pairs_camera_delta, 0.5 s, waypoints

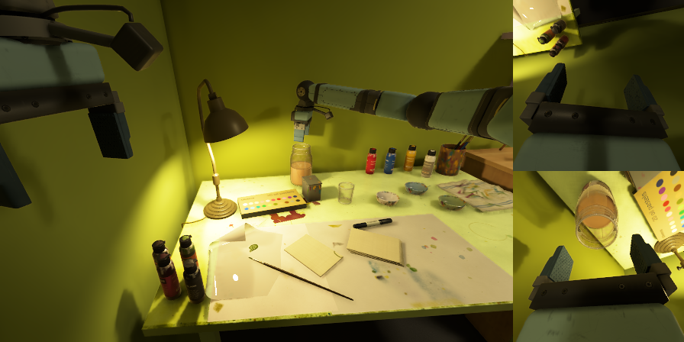R 186 -148 958, -2 90 43, -38 40 -84, 94. L -180 -6 225, 6 91 41, -31 41 -86, 94. Camera 487, -6 -91 -41

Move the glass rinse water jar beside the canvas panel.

R: position x=+5 y=+38 z=+23 | L: position x=+0 y=+0 z=+0
